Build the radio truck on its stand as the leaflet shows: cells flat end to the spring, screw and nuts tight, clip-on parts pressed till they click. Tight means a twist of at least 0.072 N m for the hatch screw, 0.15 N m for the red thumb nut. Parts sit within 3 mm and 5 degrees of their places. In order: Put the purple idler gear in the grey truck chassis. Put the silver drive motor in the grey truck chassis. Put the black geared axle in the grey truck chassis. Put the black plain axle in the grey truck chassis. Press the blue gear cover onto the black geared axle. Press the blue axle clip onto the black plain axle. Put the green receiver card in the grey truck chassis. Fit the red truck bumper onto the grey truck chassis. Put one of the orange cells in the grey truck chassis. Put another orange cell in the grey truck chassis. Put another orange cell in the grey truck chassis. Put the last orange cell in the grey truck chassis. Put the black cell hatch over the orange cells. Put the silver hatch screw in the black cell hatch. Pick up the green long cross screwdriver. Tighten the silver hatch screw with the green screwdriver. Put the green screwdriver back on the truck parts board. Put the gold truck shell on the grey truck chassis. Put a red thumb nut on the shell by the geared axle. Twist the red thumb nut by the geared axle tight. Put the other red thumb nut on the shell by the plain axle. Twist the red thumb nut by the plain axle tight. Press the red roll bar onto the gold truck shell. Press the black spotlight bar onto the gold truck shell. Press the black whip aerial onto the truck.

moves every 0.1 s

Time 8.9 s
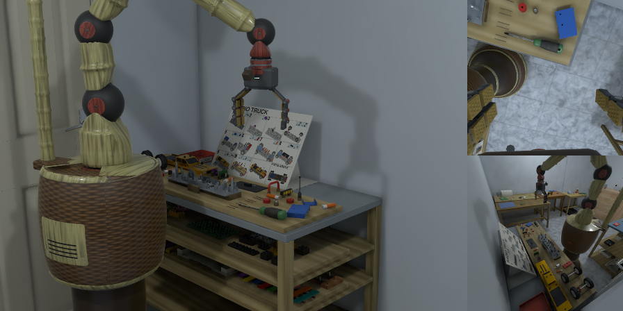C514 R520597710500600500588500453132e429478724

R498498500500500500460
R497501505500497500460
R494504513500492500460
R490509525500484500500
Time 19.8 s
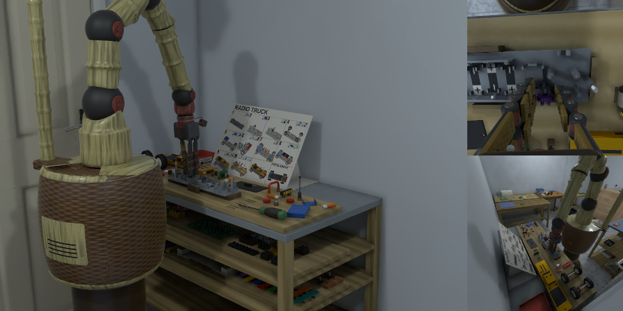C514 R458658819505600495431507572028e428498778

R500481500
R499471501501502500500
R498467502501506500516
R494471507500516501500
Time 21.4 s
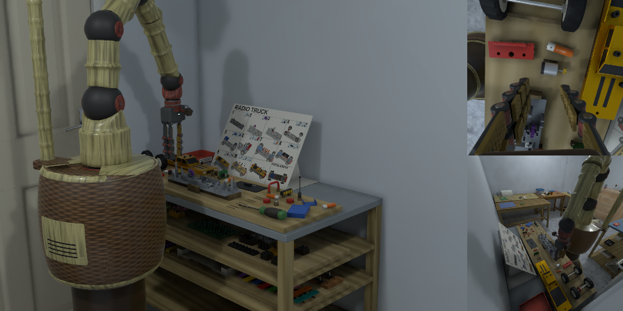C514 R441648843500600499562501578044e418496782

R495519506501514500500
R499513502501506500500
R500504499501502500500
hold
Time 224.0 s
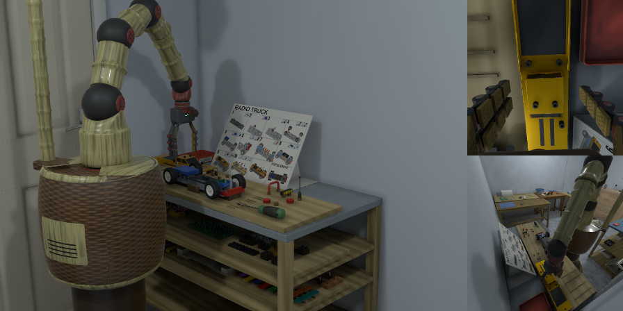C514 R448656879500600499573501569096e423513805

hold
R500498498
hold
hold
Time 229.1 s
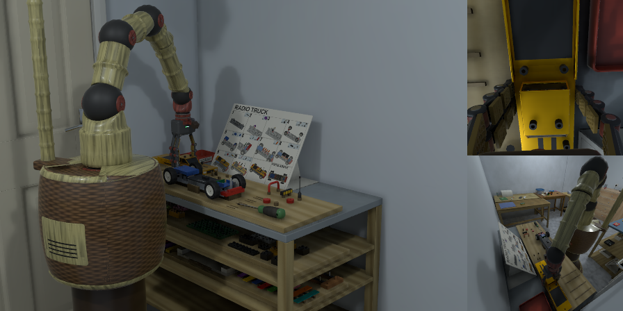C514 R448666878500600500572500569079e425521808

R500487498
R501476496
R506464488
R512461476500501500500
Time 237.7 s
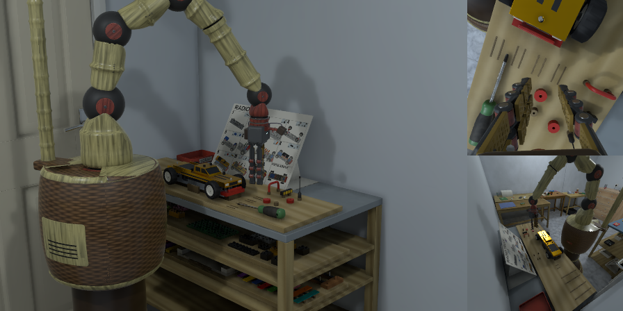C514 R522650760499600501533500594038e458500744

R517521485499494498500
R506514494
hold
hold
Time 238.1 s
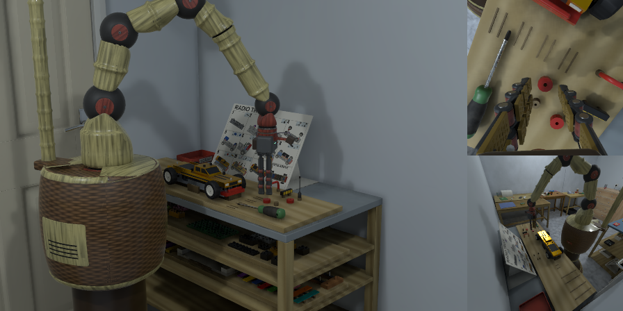C514 R527657756500600500528500596038e464504743

R499498499500500500500
R499499499
hold
hold
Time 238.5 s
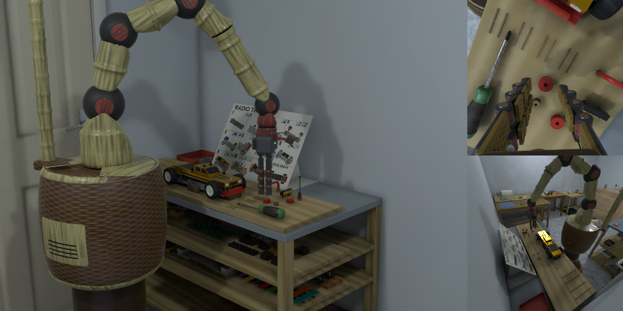C514 R527657756500600500528500596038e464504743

hold
hold
R498497500
hold
hold
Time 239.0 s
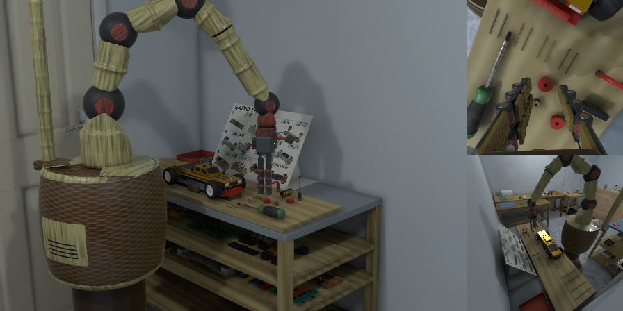C514 R527656756500600500528500596038e464504743

hold
hold
hold
R499505500
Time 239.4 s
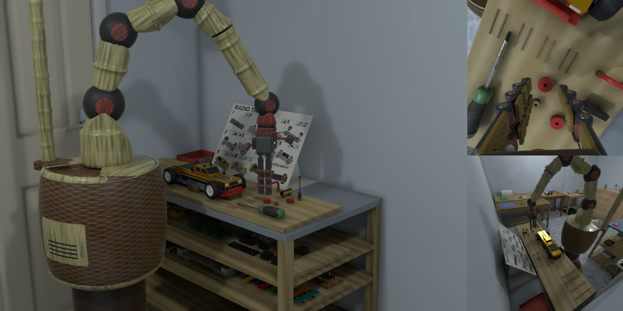C514 R527657756500600500528500596038e464504743

R499511500
R499515500
R500514500
R499513499
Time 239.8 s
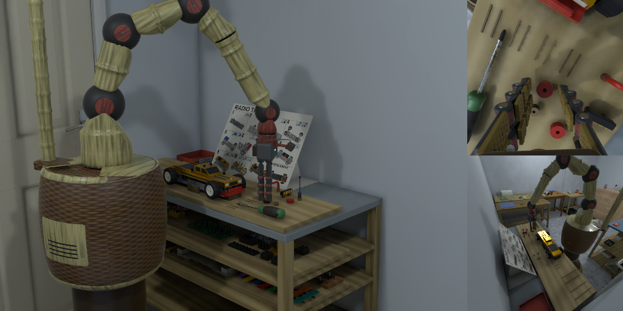C514 R527663757500600500528500596038e467508744

R498510499
R498505499
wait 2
R498498500500500500462
hold
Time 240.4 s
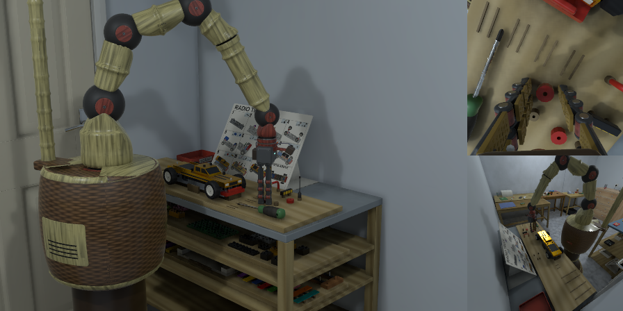C514 R527666756500600500528500596038e469510744

hold
hold
hold
hold
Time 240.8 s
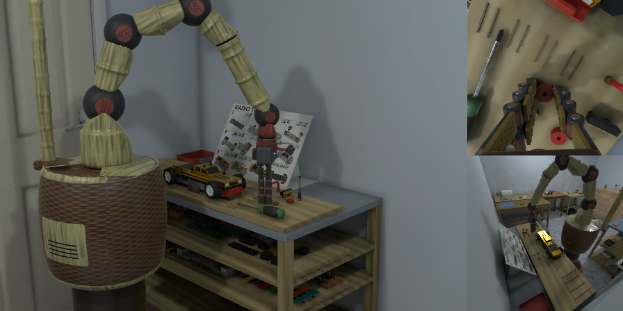C514 R527666756500600500528500596024e469510744

hold
hold
hold
hold
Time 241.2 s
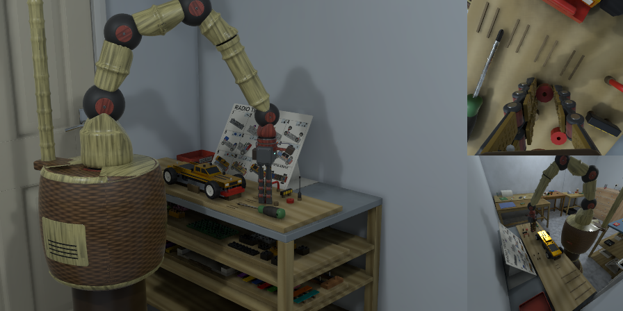C514 R527666756500600500528500596023e469510744

hold
hold
hold
hold
hold
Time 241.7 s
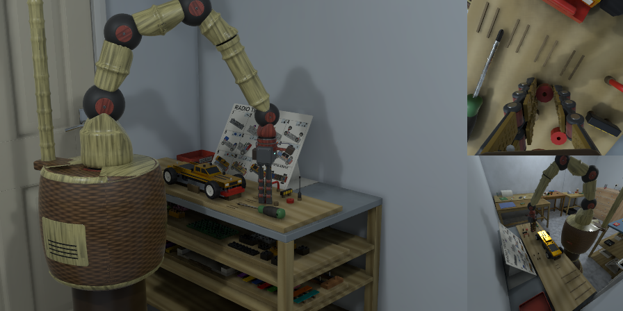C514 R527666756500600500528500596023e469510744

hold
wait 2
R499488500
R498477501
R493463505501498499500
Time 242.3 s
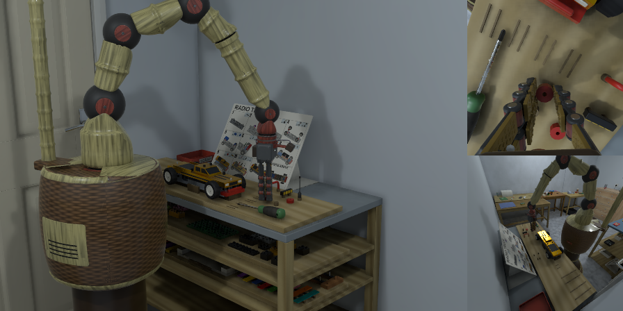C514 R527662757500600500528500596023e466507744

R485458511500495500500
R475460521500490500500
R466470529500487501500
R460480534500484501500
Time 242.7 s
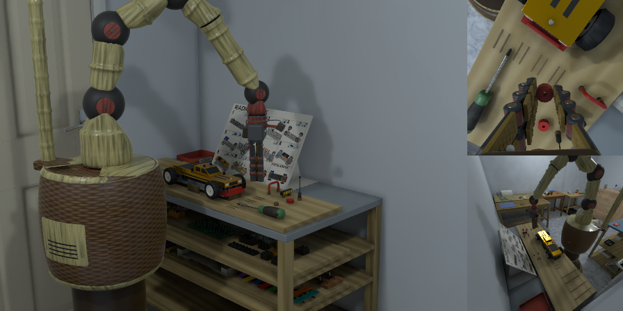C514 R517647764501600500516500599023e453496745

R458486536500483501500
R457489537500483501500
R457490536501483501500
R457489536501483501500
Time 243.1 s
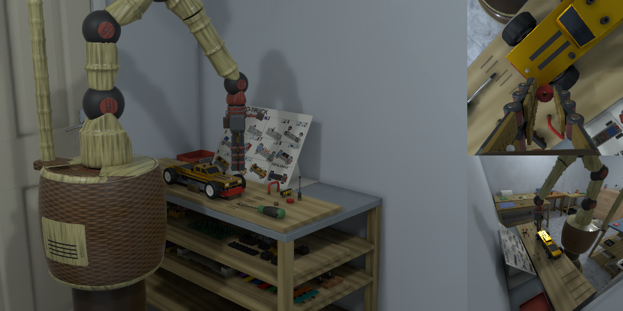C514 R501642780501600499493501600023e441491750

R457489536501483501500
R457489537501483501500
R457490537501483501500
R457490537501483501500
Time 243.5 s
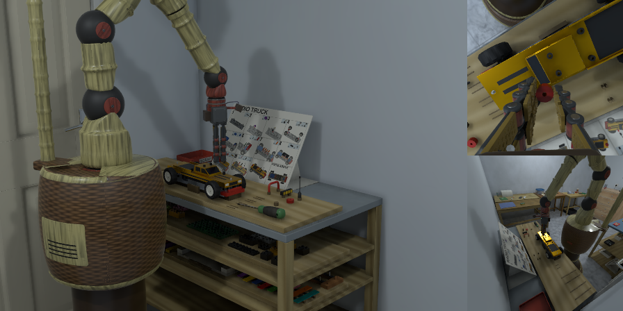C514 R483638795501600499469501595023e430487754

R457490537500483502500
R458490536500484502500
R458490536501484501500
R458490537501483501500
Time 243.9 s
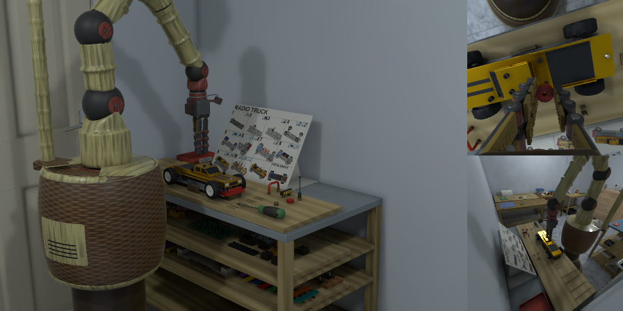C514 R466634810501600499448502585023e422486757

R458490537501483501500
R459496536501483502500
R461504533501484502500
R472513524501489501500
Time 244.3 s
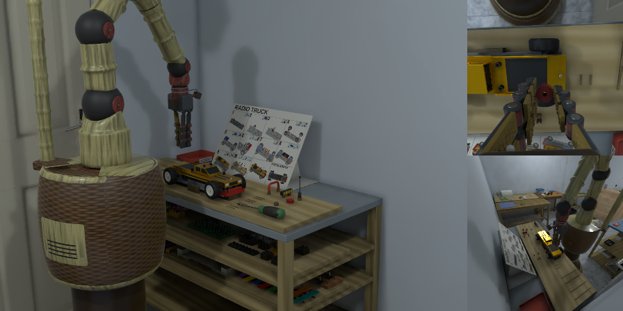C514 R451632823501600499431501572023e416486763

R484517514501494501500
R494513504
R499505500501499501500
hold
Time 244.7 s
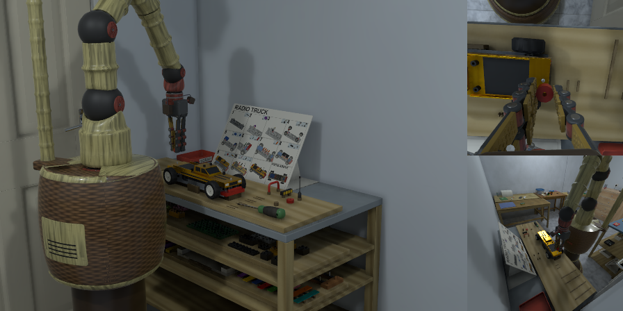C514 R445638829500600500425500567023e417488767

hold
hold
hold
R501499499
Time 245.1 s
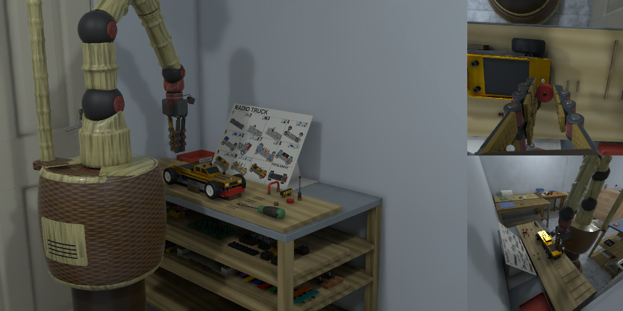C514 R445638829500600500425500567023e417488767

R502499498
R502499498
hold
hold
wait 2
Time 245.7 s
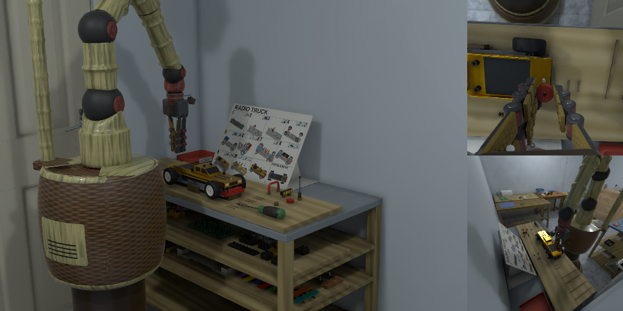C514 R446638829500600500425500567023e417488768

R500506498
R500514498
R500519497
R500518498
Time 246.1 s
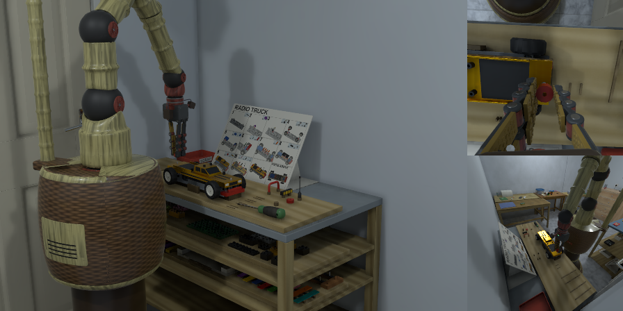C514 R446643828500600499425500567023e419491771

R500515498
R500510498
R500504498
hold
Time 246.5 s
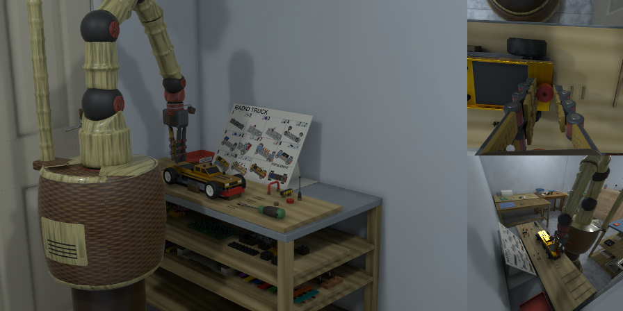C514 R446647828500600500425500567023e420493773

hold
R500502498
R500497498
R500490498
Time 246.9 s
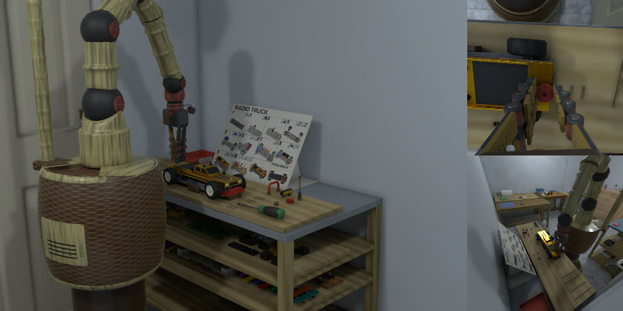C514 R446647828500600500425500567023e420493773

R500482498
R500477498
R500480498
R500484499
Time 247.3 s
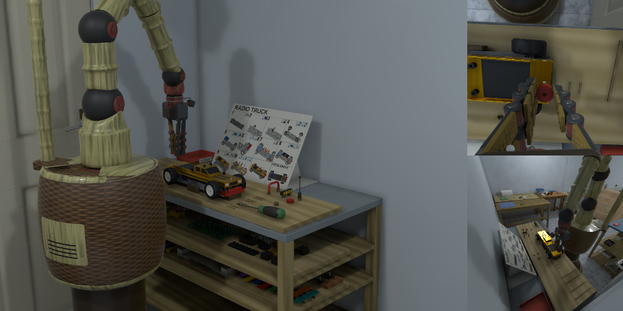C514 R445641828500600500425500567023e417489768

R500491499
hold
hold
hold
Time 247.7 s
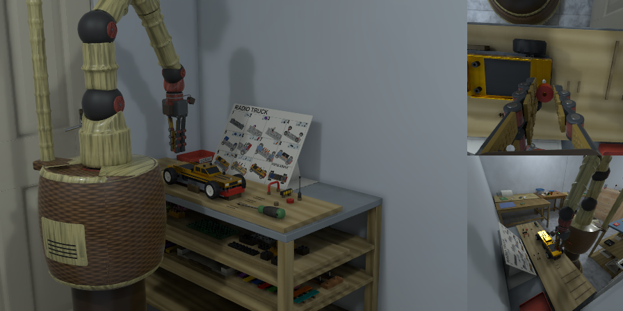C514 R445638828500600500425500567023e417488767

hold
hold
R501498498
hold
hold
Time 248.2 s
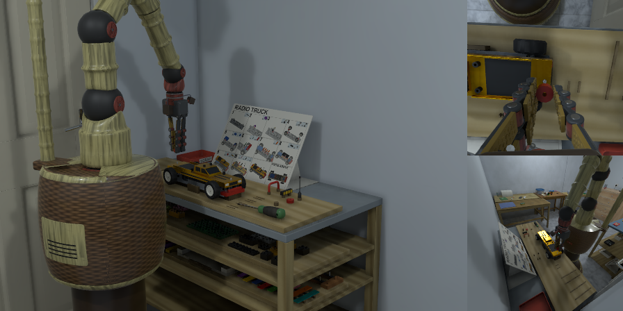C514 R446638828500600500425500567023e417488767

hold
R500500498
R500506498
R500513498
R500519498
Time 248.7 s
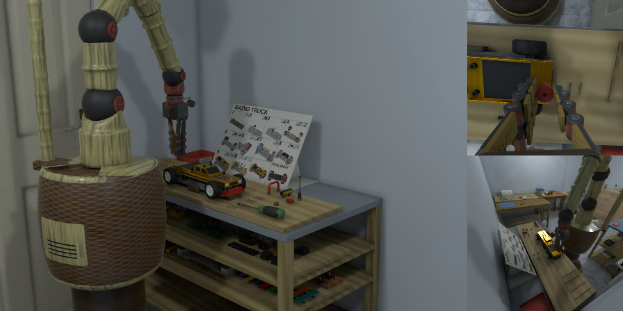C514 R445641828500600500425500567023e418489769

R500520498
R500515498
R500509498
R500504498
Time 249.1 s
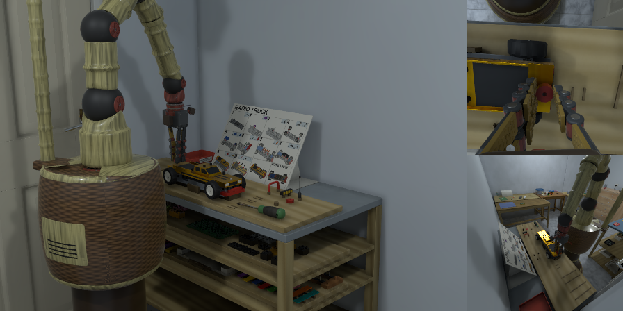C514 R445648828500600500425500567023e420493773

hold
R500500498
hold
hold
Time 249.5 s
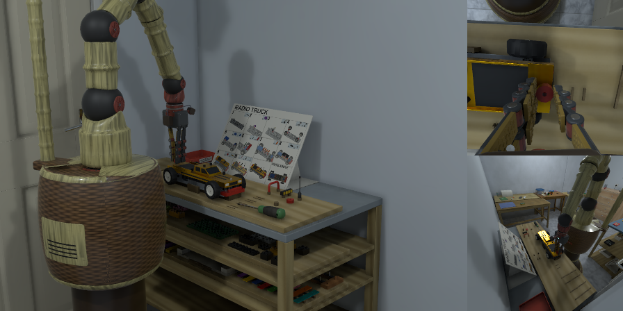C514 R445648828500600500425500567023e420493773

R500500498500524500500
R500500498500549500500
R500500498500562500500
R500500498500562500500
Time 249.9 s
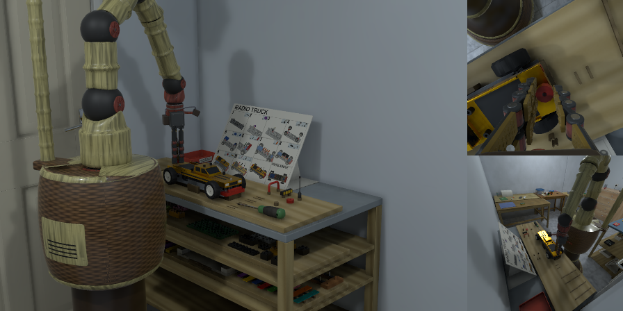C514 R445648828500600500482500598023e420493773

R501500498500562500500
R501500498500563500500
R501500498500563499500
R500500498500563499500
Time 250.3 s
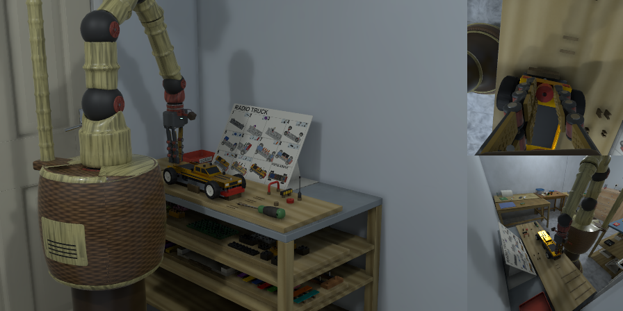C514 R445648828500600500555500583023e420493773

R500500497500563500500
R500500497501563500500
R500500497500562499500
R500500497500562500500
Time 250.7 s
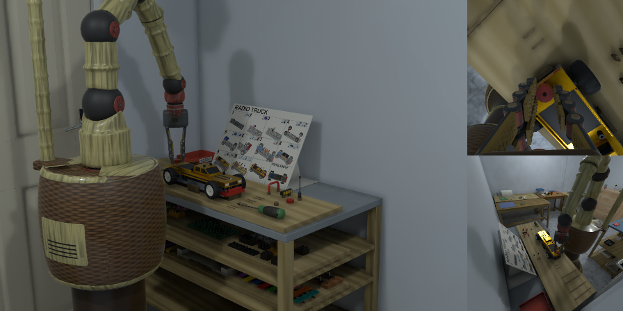C514 R446648828500600500600500499023e420493773

R500500497500563500500
R500500497500563499500
R500500497500563499500
R500500497500563500500
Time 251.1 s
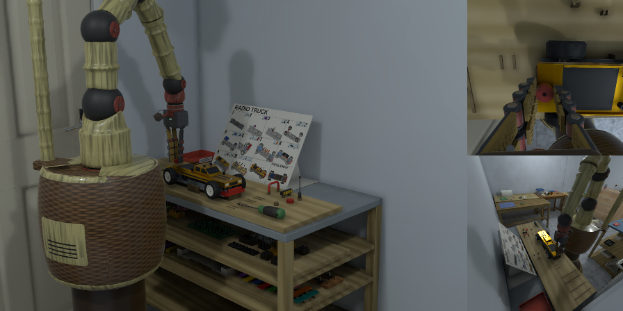C514 R446648828500600500571500429023e420493773

R499500497500563500500
R499500497500562500500
R499500498500562500500
R499500498500563500500
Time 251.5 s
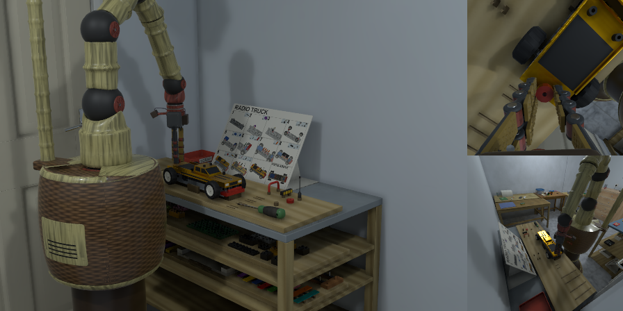C514 R446648827500600500491500400023e420493773

R499500498500563500500
R499500498500563500500
R499500498500563499500
R500500498500563499510
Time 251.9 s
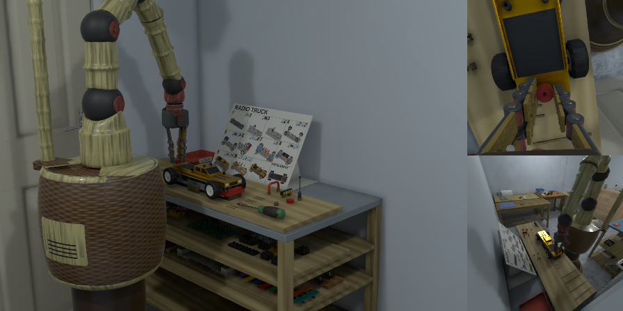C514 R445648827500600500417500445023e420493773

R500500498500562500509
R500499499500558500500
R500499498500538500500
R500499498500516500500
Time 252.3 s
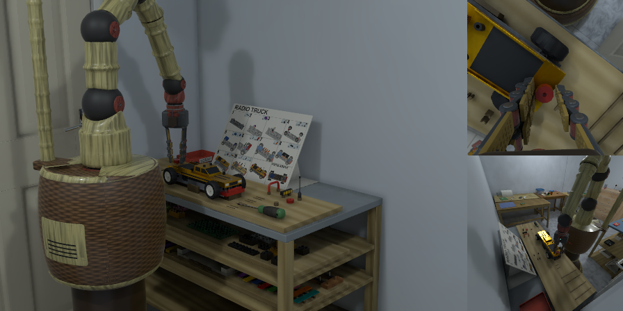C514 R445649827500600500401500517030e420493773

hold
hold
hold
hold
R500499499500496500500
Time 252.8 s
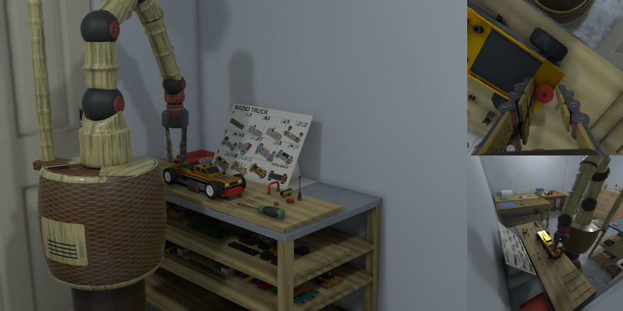C514 R445649827500600500402500519032e420493773

R501498499500477500500
R501498499500455500500
R501498499500443500500
R500499499500441500500
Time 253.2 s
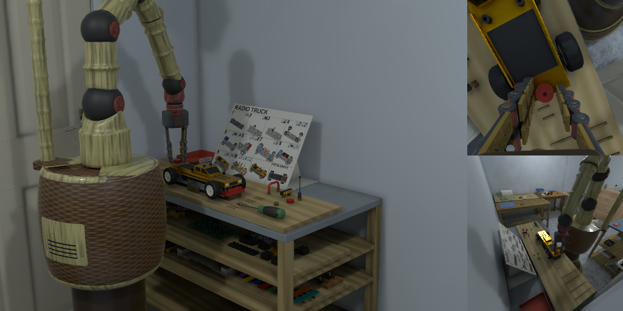C514 R445648827500600499409500458032e420493773

R500499499500441501500
R500498498500442501500
R501498498500442500500
R501498498500441500500
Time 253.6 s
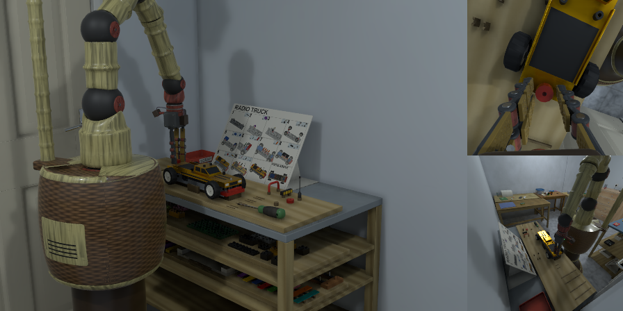C514 R445648827500600500461500408032e420493773

R500499499500441501500
R500499499500441501500
R501499499500441500500
R501498498500441500500
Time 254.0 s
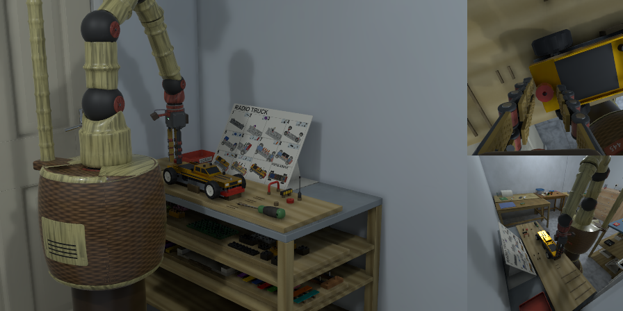C514 R445649827500600500552500415032e420493773

R500498498500441500500
R500499499500441500500
R500499499500442500500
R501499499500442500500
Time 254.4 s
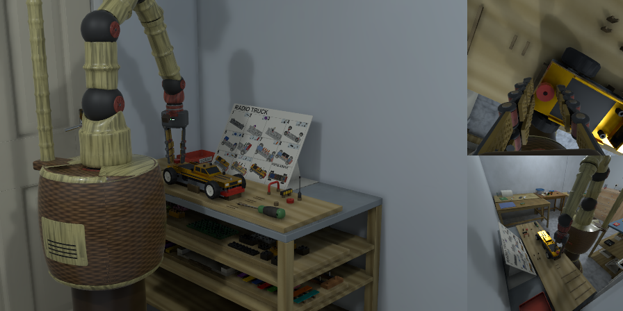C514 R445649827501600500596500471032e420493773

R501498499500441500500
R501498499499441500500
R500498499499441500500
R500499499500441501500
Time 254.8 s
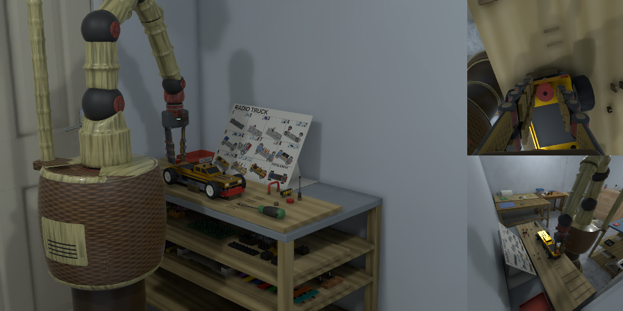C514 R445648827501600500579500561032e420493774

R500499498500441501500
R501499498500442500500
R500498499500442500500
R500498499500441500489
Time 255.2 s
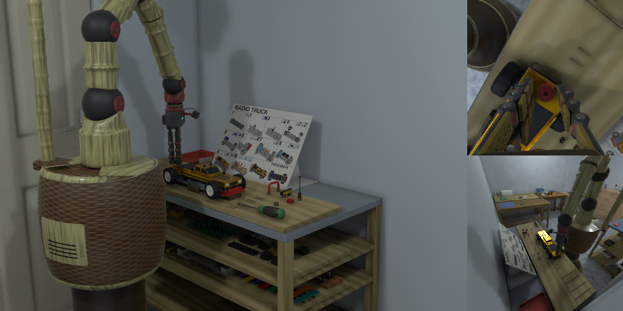C514 R445648827500600500508500600032e420493774

R500499499500441500500
R500499498500445501500
R500499499500464501500
R501498499
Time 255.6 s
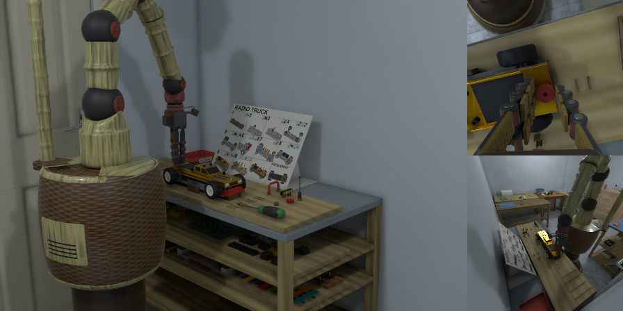C514 R445649827500600500447500585026e420493774

hold
hold
hold
R501498498500500500496
hold
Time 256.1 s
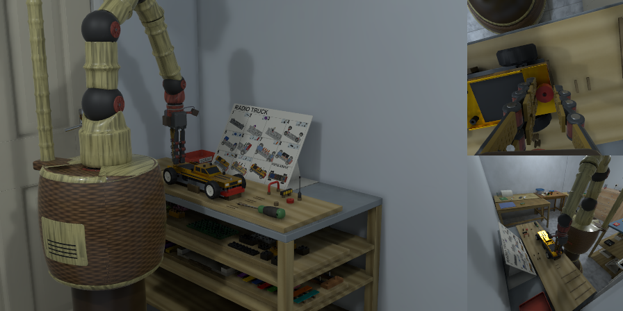C514 R445649828500600500447500585024e420493774

hold
hold
R501498498500524499500
R501498498500547499500
R501498498500559500500
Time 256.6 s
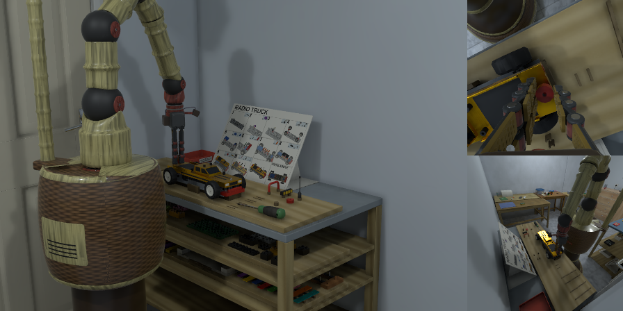C514 R445649828500600500466500594024e420492774

R501498498500560500500
R501498497500560499500
R500498497500560499500
R500498497500560500500
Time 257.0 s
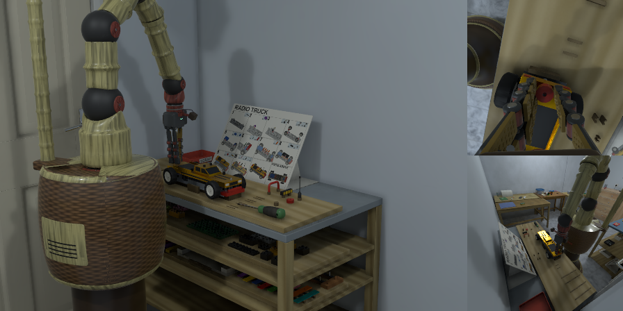C514 R445649828500600500556500583024e420492774

R501498498500560500500
R501498498500559500500
R501498498500559500500
R500498498500559500500
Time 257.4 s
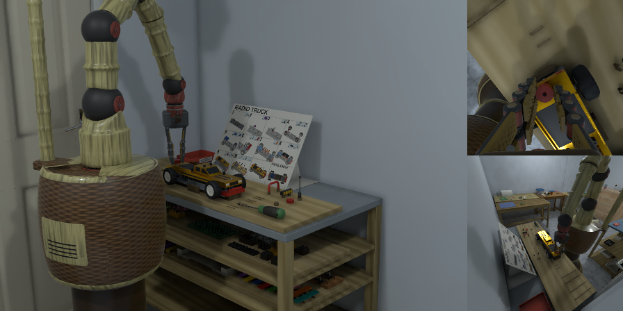C514 R445649827500600500599500514024e420493774

R500498499500560499500
R500498499500559499500
R500498499500559500500
R500498499501559500500
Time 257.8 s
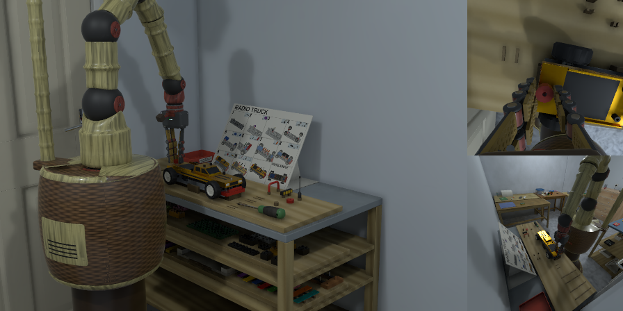C514 R445649827500600499576499435024e420493774

R500498499501559500500
R500498499501559500500
R500498499500559500500
R500498500500559499500
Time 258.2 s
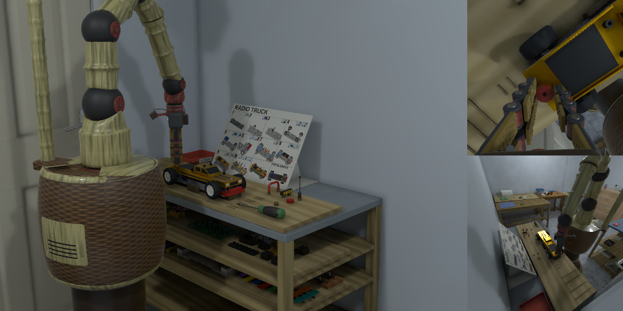C514 R445649827500600499502499400024e420493774

R500498500501559499500
R500498499501559500500
R501498499501559500500
R501498499500559500500
